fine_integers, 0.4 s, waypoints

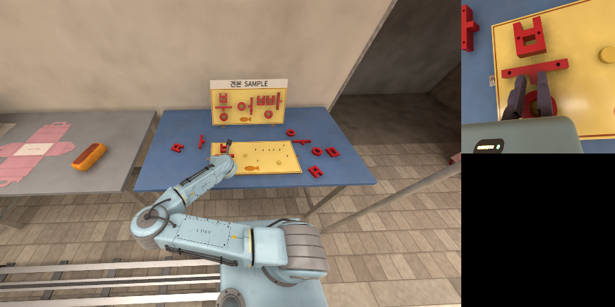R 523 179 846, 76 -2 -65, -2 -100 0, 19. Camera 15 180 1513, 62 -3 -78, -6 -100 0
52306,17862,84550,28412,-315,13154,1881

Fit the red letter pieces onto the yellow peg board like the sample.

53428,18399,87715,28161,-265,13497,1881
